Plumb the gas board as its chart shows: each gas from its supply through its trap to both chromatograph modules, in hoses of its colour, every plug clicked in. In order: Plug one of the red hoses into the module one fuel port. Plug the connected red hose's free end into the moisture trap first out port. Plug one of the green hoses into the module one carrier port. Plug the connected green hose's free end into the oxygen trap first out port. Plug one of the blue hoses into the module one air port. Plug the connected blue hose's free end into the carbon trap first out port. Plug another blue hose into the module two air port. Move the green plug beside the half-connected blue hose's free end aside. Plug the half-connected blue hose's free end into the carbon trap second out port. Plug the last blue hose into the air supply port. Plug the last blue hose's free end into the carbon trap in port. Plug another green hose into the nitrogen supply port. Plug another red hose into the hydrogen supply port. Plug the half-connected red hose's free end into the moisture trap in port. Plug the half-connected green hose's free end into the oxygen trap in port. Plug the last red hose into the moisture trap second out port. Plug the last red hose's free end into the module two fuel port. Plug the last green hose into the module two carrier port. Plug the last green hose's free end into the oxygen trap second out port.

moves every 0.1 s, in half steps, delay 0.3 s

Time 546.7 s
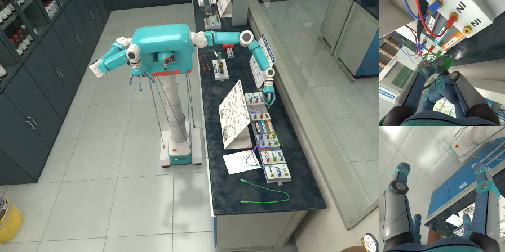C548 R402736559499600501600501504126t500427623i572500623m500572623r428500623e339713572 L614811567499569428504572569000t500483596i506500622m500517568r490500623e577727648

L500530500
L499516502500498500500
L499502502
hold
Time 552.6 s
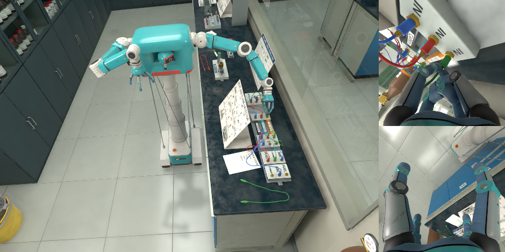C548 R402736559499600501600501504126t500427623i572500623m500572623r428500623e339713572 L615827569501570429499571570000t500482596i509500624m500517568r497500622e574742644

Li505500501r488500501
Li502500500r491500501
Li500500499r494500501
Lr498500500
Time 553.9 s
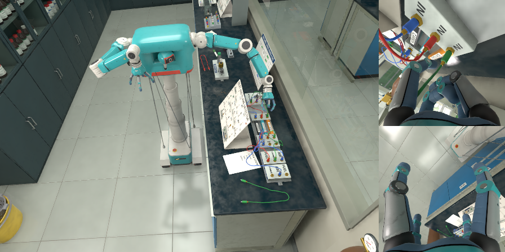C548 R402736559499600501600501504126t500427623i572500623m500572623r428500623e339713572 L615820572501570429507571570000t500482596i520500623m500517568r480500623e576734649

L510464513500546452500
L510470513500548452500
L511474511500548452500
L511480511501548451500
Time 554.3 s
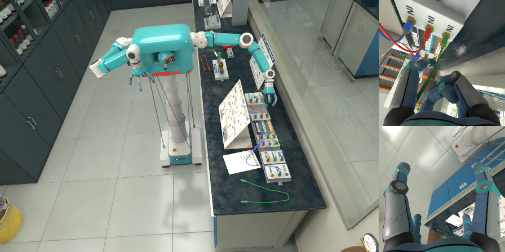C548 R402736559499600501600501504126t500427623i572500623m500572623r428500623e339713572 L617811574502570429549561562000t500483596i522500624m500517568r480500623e577728653

L511482511500550448500
L511482511502550449500
L509484510501548451500
L509484510500546452500
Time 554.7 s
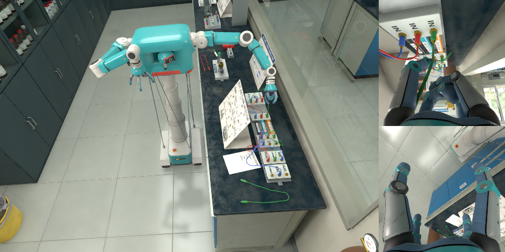C548 R402736559499600501600501504126t500427623i572500623m500572623r428500623e339713572 L619807575501570429589531532000t500482596i522500624m500517568r480500623e577727655

L508484512500546452500
L510484513501544451500
L510486513502542453500
L509484510502542455500
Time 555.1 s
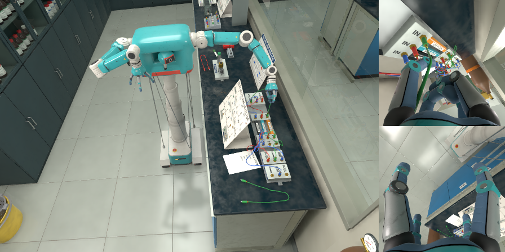C548 R402736559499600501600501504126t500427623i572500623m500572623r428500623e339713572 L620806575500570428600497497000t500483596i523500624m500517568r480500623e577728657

L510484508501538457500e501494503
L509488510502532464500e499490502
L509488510502524470500
L508490508500516478500
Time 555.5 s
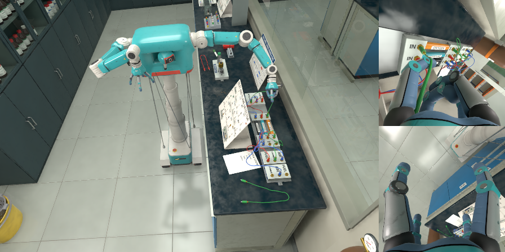C548 R402736559499600501600501504126t500427623i572500623m500572623r428500623e339713572 L620805576500570428590469470000t500482596i522500624m500517568r480500623e577729658

L508488506500510485500
hold
L508490508
hold
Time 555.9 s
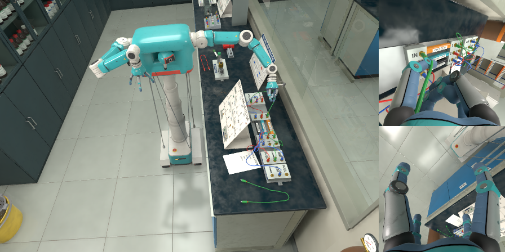C548 R402736559499600501600501504126t500427623i572500623m500572623r428500623e339713572 L621804576500570429577454455000t500482596i520500624m500517567r480500623e577729658

hold
L504500500
L501510492
L498516490
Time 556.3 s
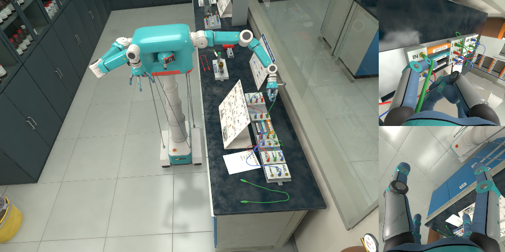C548 R402736559499600501600501504126t500427623i572500623m500572623r428500623e339713572 L621804577500570429575453454000t500483596i520500624m500517568r480500623e577728658

L495520491
L497512492
hold
hold
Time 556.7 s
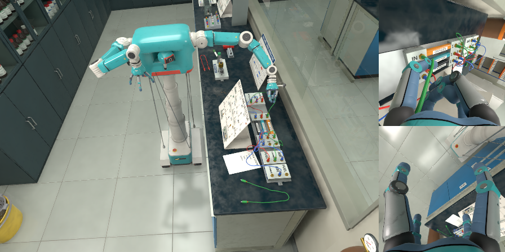C548 R402736559499600501600501504126t500427623i572500623m500572623r428500623e339713572 L621808575501570429575452455000t500482596i519500623m500517568r480500623e577732657

hold
Li509500500
Li515500501
Li523500504
Li523500502
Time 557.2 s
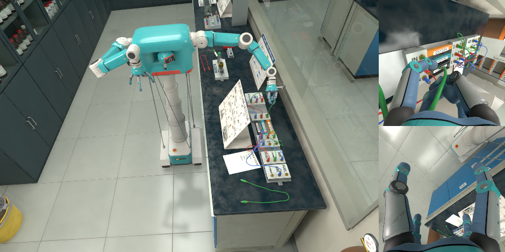C548 R402736559499600501600501504126t500427623i572500623m500572623r428500623e339713572 L620808574501570429575453455000t500483596i520500623m500517568r480500623e577733656

Li524500500
Li521500497
Li518500497
hold
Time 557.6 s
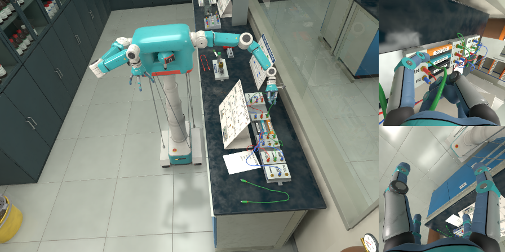C548 R402736559499600501600501504126t500427623i572500623m500572623r428500623e339713572 L620808574501570429575453455000t500482596i547500626m500517568r480500623e577733656

hold
L499498502501494507500
L499498502500486515500
L500496500500480522500
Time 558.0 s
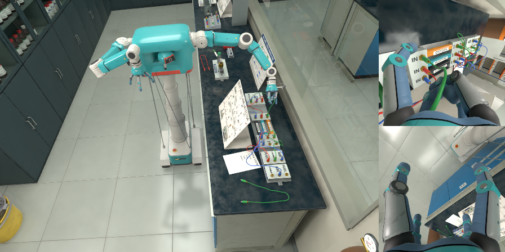C548 R402736559499600501600501504126t500427623i572500623m500572623r428500623e339713572 L620808574501570429575453455000t500483596i563500624m500517568r480500623e577733656

L499498502500476526500
L499498502500474526500
L497498501499472528500
L497498501499466534500
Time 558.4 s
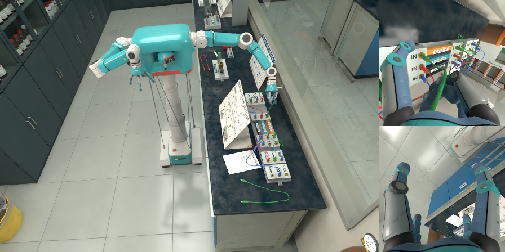C548 R402736559499600501600501504126t500427623i572500623m500572623r428500623e339713572 L620808574501571429586463464000t500482596i564500623m500517568r480500623e577732655

L499498502501460539500
L499498502502458542500
L497498501499458543500
L497500503498458545500
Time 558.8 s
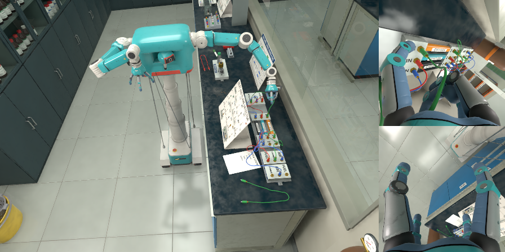C548 R402736559499600501600501504126t500427623i572500623m500572623r428500623e339713572 L620809574501570429598485487000t500482596i564500623m500517568r480500623e577731655

L497500501498458545500
L497500501501458544500
L497500503501458544500
L495498502499456543500
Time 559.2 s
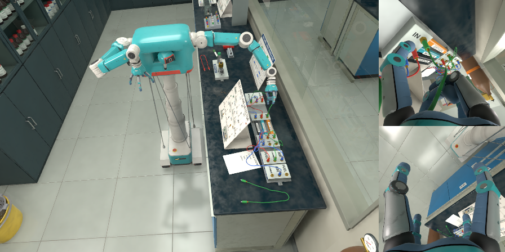C548 R402736559499600501600501504126t500427623i572500623m500572623r428500623e339713572 L620809574501570429597518519000t500482596i564500623m500517568r480500623e577729654

L495500502499456543500
L495498502499458543500
L495500502499458543500
L495500502500460541500
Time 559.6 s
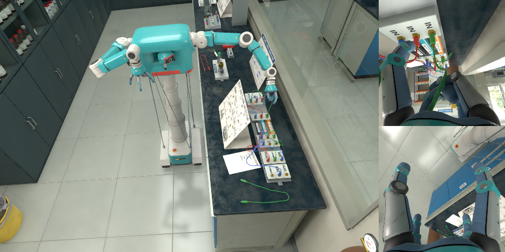C548 R402736559499600501600501504126t500427623i572500623m500572623r428500623e339713572 L619809575501570429574547548000t500483596i564500623m500517568r480500623e577728653

L495500502502464538500
L497500503501468533500
L497500503499472528500
L497500503498476525500
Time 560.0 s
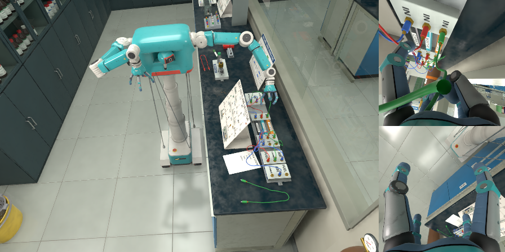C548 R402736559499600501600501504126t500427623i572500623m500572623r428500623e339713572 L618810575501570429538565565000t500482596i564500623m500517568r480500623e577726652

L497500503500478522500
L497498503501484518500
L497498501501488513500
hold
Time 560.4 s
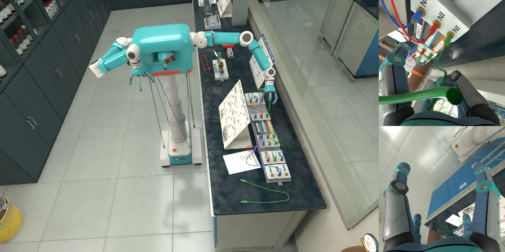C548 R402736559499600501600501504126t500427623i572500623m500572623r428500623e339713572 L617810575501570429509571570000t500482596i564500623m500517567r480500623e577726652

hold
hold
L500498504504500500500
L503500508511500500500
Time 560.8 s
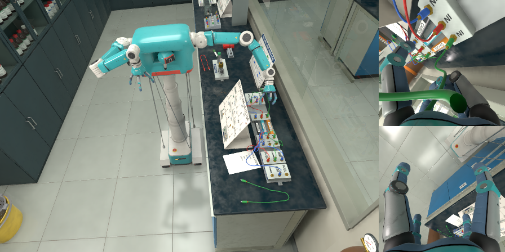C548 R402736559499600501600501504126t500427623i572500623m500572623r428500623e339713572 L617810575501571429498571571000t500482596i564500623m500517568r480500623e577726652

L504500510513500499500
L503502512516500498500
L505502515518498499500
L506502516520498500500
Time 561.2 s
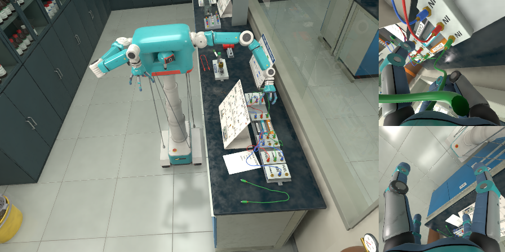C548 R402736559499600501600501504126t500427623i572500623m500572623r428500623e339713572 L617811576501574433499567574000t500482596i564500623m500517568r480500623e577724650

L507502518524500499500
L509500521529500499500
L510500524533498499500
L510500528538498498500
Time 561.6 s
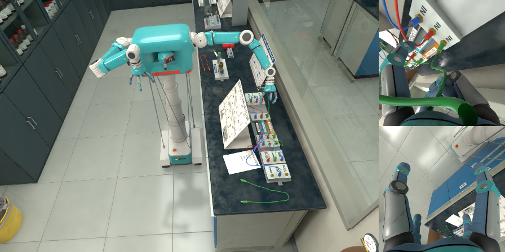C548 R402736559499600501600501504126t500427623i572500623m500572623r428500623e339713572 L618812580502583444498556583000t500483596i564500623m500517568r480500623e577721647

L510498532541498500500
L513496536544498499500
L513494536544498499500
L512492533542500498500
